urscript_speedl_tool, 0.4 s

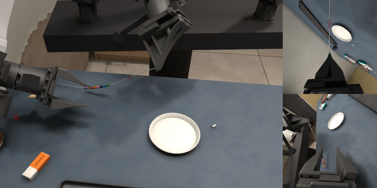R -126 439 445, 86 48 15, -28 70 -66, 42. L 38 385 487, 25 45 -86, 56 66 50, 0. Camera 525, 0 70 72, 100 -1 0

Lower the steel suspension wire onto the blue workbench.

speedl(in_tool([0.000, 0.000, 0.000, 0.00, 0.00, 0.00]), a=5) # right
rq_move(113) # right
speedl(in_tool([-0.005, -0.006, -0.011, 0.02, -0.02, 0.01]), a=5) # left
rq_move(255) # left
